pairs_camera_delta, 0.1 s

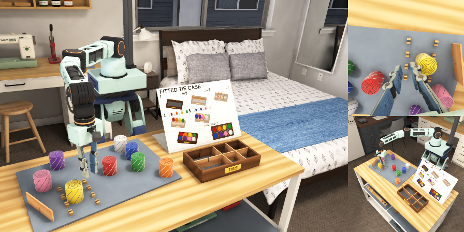R -291 185 973, -4 91 42, -58 32 -75, 22. Base. Camera 1474, 4 -91 -42

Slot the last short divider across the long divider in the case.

position x=+0 y=+0 z=+0 | base forward=-1 left=-34 turn_left=+0.0
